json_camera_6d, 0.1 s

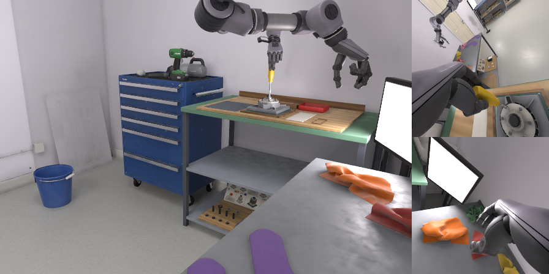R 440 -164 1003, -2 96 28, 100 2 -2, 41, tips 15 19 124, 23 75 126, 5 75 125, -11 40 66, -27 38 59. L 353 -373 1749, 4 96 27, 16 -28 95, 20, tips 14 -28 124, 22 -64 125, 5 -62 125, -12 -43 56, -28 -40 50. Base. Camera 1243, 1 -96 -29
{"right": {"position": [0.440, -0.164, 1.003], "rotation": [0.027, -0.282, 0.959, 1.000, 0.022, -0.021], "gripper": 0.041, "thumb": [0.015, 0.019, 0.124], "index": [0.023, 0.075, 0.126], "middle": [0.005, 0.075, 0.125], "ring": [-0.011, 0.040, 0.066], "little": [-0.027, 0.038, 0.059]}, "left": {"position": [0.353, -0.373, 1.749], "rotation": [-0.987, -0.001, 0.161, 0.155, -0.277, 0.948], "gripper": 0.020, "thumb": [0.014, -0.028, 0.124], "index": [0.022, -0.064, 0.125], "middle": [0.005, -0.062, 0.125], "ring": [-0.012, -0.043, 0.056], "little": [-0.028, -0.040, 0.050]}, "base": [0.000, 0.000, 0.000]}

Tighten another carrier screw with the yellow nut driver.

{"right": {"position": [0.439, -0.164, 1.002], "rotation": [0.028, -0.286, 0.958, 0.999, 0.024, -0.022], "gripper": 0.042, "thumb": [0.014, 0.018, 0.125], "index": [0.023, 0.075, 0.126], "middle": [0.005, 0.076, 0.125], "ring": [-0.011, 0.040, 0.066], "little": [-0.027, 0.037, 0.059]}, "left": {"position": [0.352, -0.375, 1.748], "rotation": [-0.996, 0.010, 0.090, 0.084, -0.283, 0.956], "gripper": 0.005, "thumb": [0.020, -0.065, 0.108], "index": [0.020, -0.041, 0.116], "middle": [0.005, -0.048, 0.118], "ring": [-0.012, -0.043, 0.056], "little": [-0.028, -0.040, 0.050]}, "base": [0.000, 0.000, 0.000]}
